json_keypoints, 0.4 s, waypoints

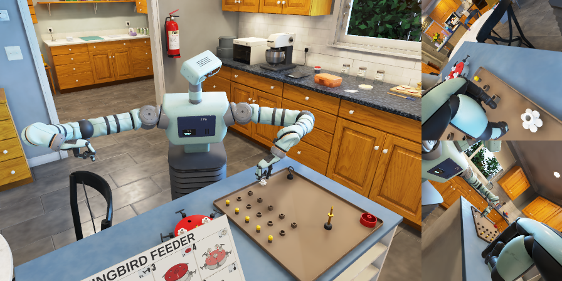R 476 -410 204, 0 42 -91, -1 91 42, 0, tips 18 37 67, 15 40 105, 5 37 63. L 464 261 62, 1 1 -100, -34 94 1, 15, tips 13 -20 104, 13 -59 105, 6 -36 62. Base. Camera 1451 -50 752, -89 8 -45, 9 100 -1
{"right": {"points": [475.9, -461.3, 312.6, 476.1, -419.5, 199.7, 475.9, -401.4, 208.1], "thumb": [17.6, 36.9, 67.5], "index": [14.8, 40.2, 104.6], "middle": [4.9, 36.6, 62.9]}, "left": {"points": [463.1, 259.8, 181.6, 457.9, 277.1, 61.7, 469.5, 244.6, 61.5], "thumb": [13.0, -20.3, 104.0], "index": [13.1, -58.8, 105.4], "middle": [5.6, -36.3, 61.9]}, "base": [0.0, 0.0, 0.000]}

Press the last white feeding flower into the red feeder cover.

{"right": {"points": [479.4, -460.1, 309.8, 479.3, -418.2, 196.9, 479.1, -400.1, 205.5], "thumb": [18.2, 37.2, 67.2], "index": [14.8, 40.0, 104.5], "middle": [4.9, 36.6, 62.8]}, "left": {"points": [466.9, 260.6, 178.9, 461.2, 277.6, 59.0, 472.7, 245.4, 58.7], "thumb": [13.1, -20.3, 104.0], "index": [13.1, -59.3, 105.4], "middle": [5.6, -36.3, 62.1]}, "base": [-35.2, 10.0, 0.002]}
